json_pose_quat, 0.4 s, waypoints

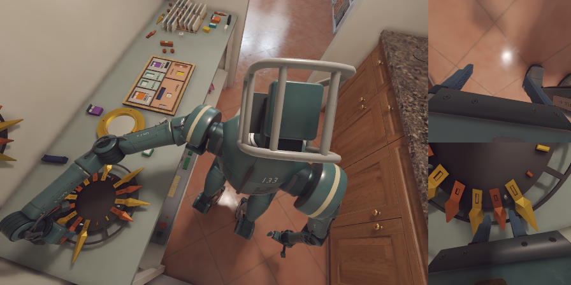R 562 -486 862, 0 0 -100, -5 100 0, 39. L 96 375 295, -1 1 -100, 0 -100 -1, 110. Base. Camera 362 -20 1664, -44 -19 -88, -48 87 5
{"right": {"position": [0.562, -0.486, 0.862], "rotation": [0.001, 0.023, -1.000, 0.002], "gripper": 0.039}, "left": {"position": [0.096, 0.375, 0.295], "rotation": [0.005, -1.000, -0.001, 0.004], "gripper": 0.110}, "base": [0.000, 0.000, 0.000]}

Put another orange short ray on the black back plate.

{"right": {"position": [0.526, -0.520, 0.903], "rotation": [-0.022, 0.023, -0.999, 0.001], "gripper": 0.044}}
